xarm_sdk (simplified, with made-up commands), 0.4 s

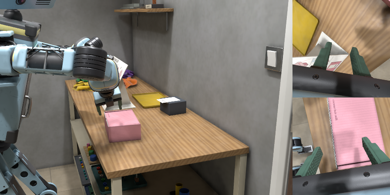R 424 -34 142, 16 57 -81, 98 -1 19, 84. L 477 266 216, 40 16 -90, -84 -33 -43, 40. Base. Camera 234 -1395 572, 25 93 -27, 97 -26 -2
right.set_servo_cartesian([423.7, -33.6, 141.7, 166.6, -33.9, 97.0])
right.set_gripper_position(649)
left.set_servo_cartesian([476.8, 265.5, 215.5, -154.5, 0.4, -68.6])
left.set_gripper_position(309)
base.move(0.0, 0.0, 0.0)

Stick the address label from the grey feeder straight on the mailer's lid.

right.set_servo_cartesian([423.9, -33.4, 141.7, 166.7, -34.0, 96.9])
left.set_servo_cartesian([476.8, 265.6, 215.4, -154.5, 0.4, -68.6])
base.move(3.0, 15.5, -9.3)
